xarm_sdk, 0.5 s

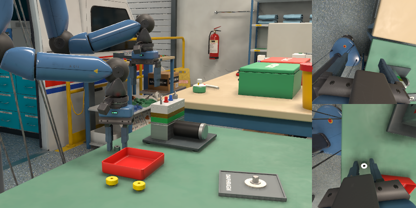R 346 -161 14, 0 0 -100, 98 -18 0, 34. L 444 201 152, 0 0 -100, 85 -53 0, 94. Base. Camera 386 -1166 347, 7 98 -20, 100 -7 0
right.set_servo_cartesian([345.8, -161.2, 13.8, -179.9, 0.2, 79.7])
right.set_gripper_position(305)
left.set_servo_cartesian([444.2, 200.5, 151.6, 179.9, -0.1, 57.9])
left.set_gripper_position(850)
base.move(0.0, 0.0, 0.0)

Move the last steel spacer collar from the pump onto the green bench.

right.set_servo_cartesian([349.7, -157.9, 55.1, -179.9, 0.2, 79.6])
left.set_servo_cartesian([444.3, 200.4, 151.6, 179.9, -0.1, 57.9])
